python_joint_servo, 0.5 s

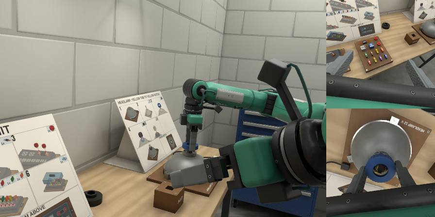R joints 85 78 -77 112 -88 99 -161, 486 -455 128, -1 -1 -100, -25 97 -1, 58. L joints 44 47 -5 143 -101 87 18, 452 191 289, 60 -62 -51, -74 -67 -6, 110. Torso joints 607. Base. Camera 487 578 446, 10 -98 -18, -99 -12 8
right.servo_j([1.488, 1.367, -1.341, 1.952, -1.535, 1.727, -2.804])
right.gripper.move(0.058)
left.servo_j([0.760, 0.828, -0.092, 2.492, -1.759, 1.522, 0.308])
left.gripper.move(0.110)
torso.move(0.607)
base.move(0.000, 0.000, 0.000)

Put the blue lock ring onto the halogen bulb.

right.servo_j([1.442, 1.377, -1.351, 1.962, -1.562, 1.675, -2.619])
right.gripper.move(0.052)
left.servo_j([0.761, 0.827, -0.093, 2.492, -1.759, 1.523, 0.309])
